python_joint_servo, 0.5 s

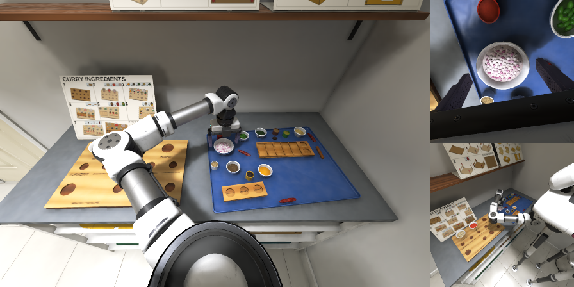R joints -49 89 86 108 90 94 111, 719 -38 64, 0 0 -100, 18 -98 0, 108. Torso joints 647. Base. Head 0 48. Camera 249 0 577, 67 0 -74, 0 -100 0
arm.servo_j([-0.857, 1.551, 1.504, 1.879, 1.568, 1.644, 1.938])
arm.gripper.move(0.108)
torso.move(0.647)
base.move(0.000, 0.000, 0.000)
head.move(0.000, 0.837)

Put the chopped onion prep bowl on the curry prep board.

arm.servo_j([-0.852, 1.524, 1.544, 1.873, 1.601, 1.617, 1.939])
arm.gripper.move(0.084)
head.move(-0.002, 0.837)
